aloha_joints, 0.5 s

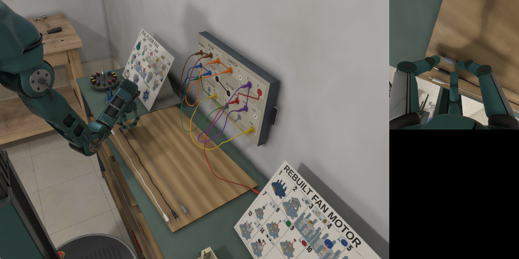R joints -31 14 102 35 -93 128, 392 266 892, 0 2 -100, 4 -100 -2, 33, tips 0 -41 153, 14 8 153, -15 8 152. Torso joints 724. Base. Camera 121 -834 1766, 38 67 -63, 88 -48 2
[-0.548, 0.251, 1.784, 0.609, -1.623, 2.241, 0.22, 0.000, -0.041, 0.153, 0.014, 0.008, 0.153, -0.015, 0.008, 0.152, 0.724, 0.000, 0.000, 0.000]

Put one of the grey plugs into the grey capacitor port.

[-0.539, 0.240, 1.726, 0.628, -1.589, 2.169, 0.22, 0.000, -0.041, 0.153, 0.014, 0.008, 0.153, -0.014, 0.008, 0.152, 0.724, 0.000, 0.000, 0.000]
